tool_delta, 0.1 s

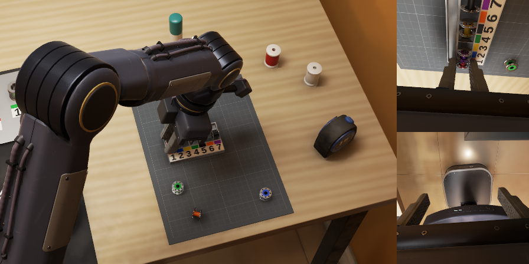R 129 828 142, 0 100 0, 35 0 -94, 110. L -35 1015 575, -31 95 -8, 26 0 -96, 20. Camera 1042, 1 86 50, 100 -2 0

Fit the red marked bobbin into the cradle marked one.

R500500500500500500500 L501500500500500500515
